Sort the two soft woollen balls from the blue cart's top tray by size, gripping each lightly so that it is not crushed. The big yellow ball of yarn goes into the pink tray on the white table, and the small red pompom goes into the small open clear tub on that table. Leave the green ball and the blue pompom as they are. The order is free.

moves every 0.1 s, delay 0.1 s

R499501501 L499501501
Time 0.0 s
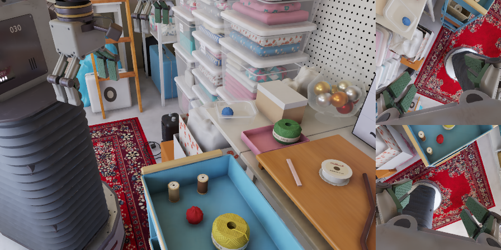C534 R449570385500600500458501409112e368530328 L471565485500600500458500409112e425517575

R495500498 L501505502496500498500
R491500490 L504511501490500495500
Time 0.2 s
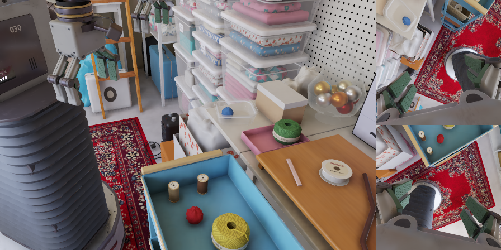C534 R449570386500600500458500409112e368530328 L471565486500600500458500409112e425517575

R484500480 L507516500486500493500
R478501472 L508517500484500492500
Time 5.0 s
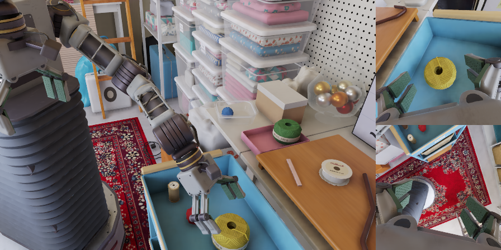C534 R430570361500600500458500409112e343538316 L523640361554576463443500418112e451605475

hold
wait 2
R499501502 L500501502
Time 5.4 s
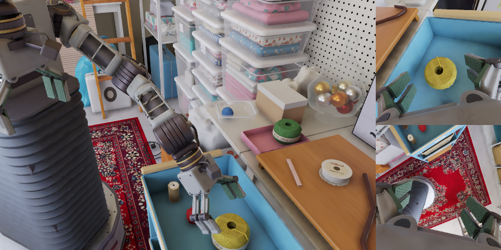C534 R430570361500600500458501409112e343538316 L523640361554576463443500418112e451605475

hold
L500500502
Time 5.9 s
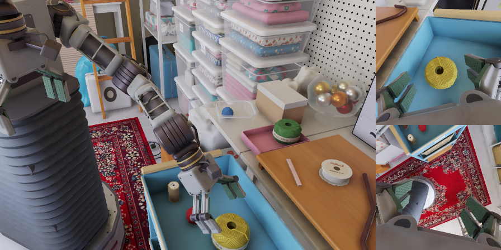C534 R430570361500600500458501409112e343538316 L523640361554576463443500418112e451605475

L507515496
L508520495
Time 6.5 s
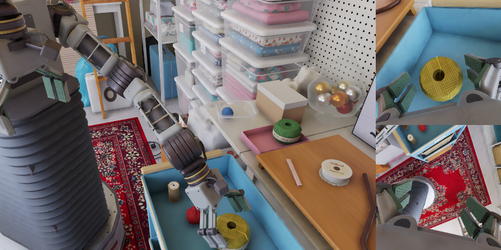C534 R430570361500600500458501409112e343538316 L528650359554576463443500418112e448604469

hold
hold
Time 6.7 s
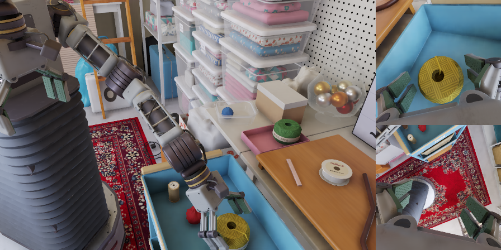C534 R429570361500600500458501409112e343538316 L528651358554576463443500418112e447604468

L499500501500501500463
hold
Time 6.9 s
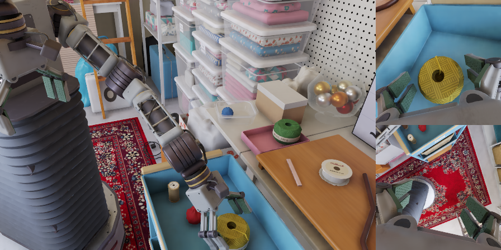C534 R429570361500600500458501409112e343538316 L528651358554576463443500418112e447604468

L499500502
hold
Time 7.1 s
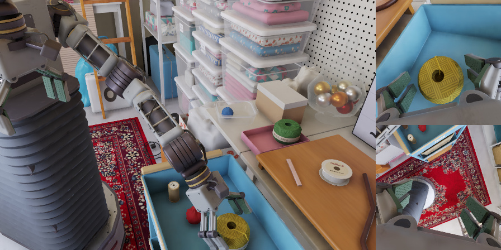C534 R430570361500600500458501409112e343538316 L528651358554576463443500418112e447604468

hold
hold
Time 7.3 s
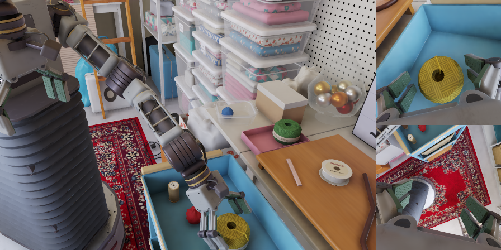C534 R430570361500600500458501409112e343538316 L528651358554576463443500418103e447604468

hold
hold
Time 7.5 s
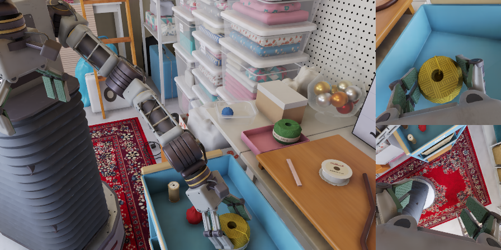C534 R429570361500600500458501409112e343538316 L528651358554576463443500418084e447604468

hold
hold
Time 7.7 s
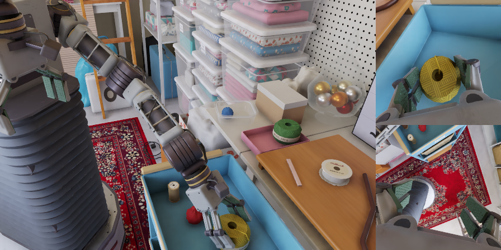C534 R429570361500600500458501409112e343538316 L528651358554576463443500418077e448604468

hold
L501492504e505494503
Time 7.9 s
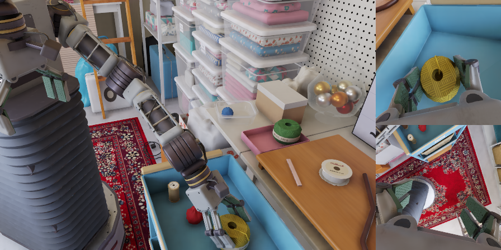C534 R429570361500600500458501409112e343538316 L528651358554576463443500418076e448604468

R500500502 L502480507
L505465512
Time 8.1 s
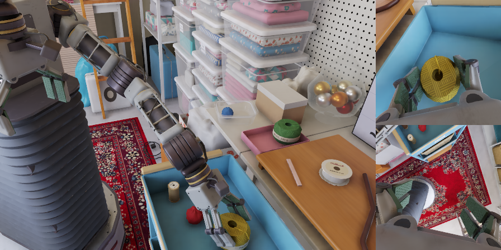C534 R430570361500600500458501409112e343538316 L528647360554576463443500418076e450603471

L507457518499500500500
L510458525
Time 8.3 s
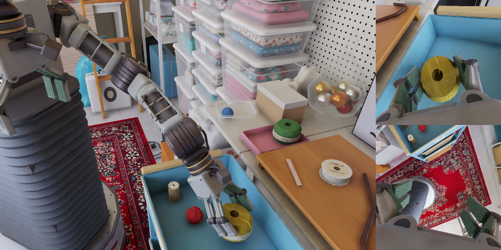C534 R430570361500600500458501409112e344538316 L530638363554575462443500418076e453602475

L511465529500499500500
L511476528500496500500
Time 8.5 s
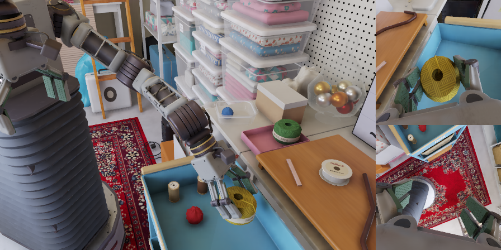C534 R430570361500600500458501409112e343538316 L532631369554575463443500418076e456602480

L510484527500493500500
L510490527500488500500
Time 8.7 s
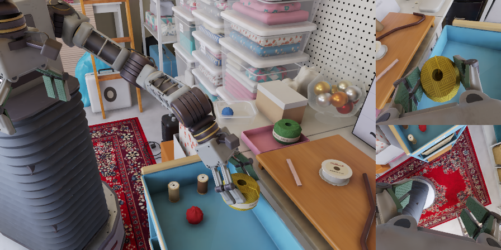C534 R430570361500600500458501409112e343538316 L534627375556575465447500415076e457602484

L511492530500484500500
L513495535500482500500e505496510
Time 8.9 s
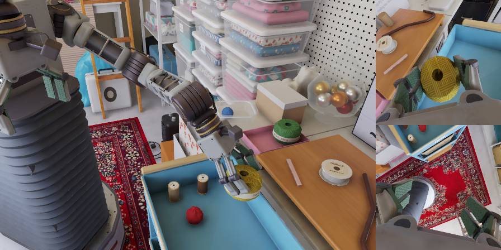C534 R430570361500600500458501409112e343538316 L536625381559575472458500409076e458603486

L515497540500482500500
L517498545500482500500
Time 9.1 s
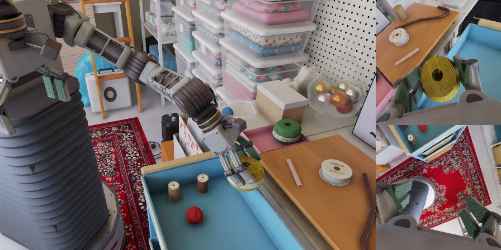C534 R430570361500600500458501409112e343538316 L540625389563575480470500405076e459602490

L517500547500482500500
L517501547501482500500
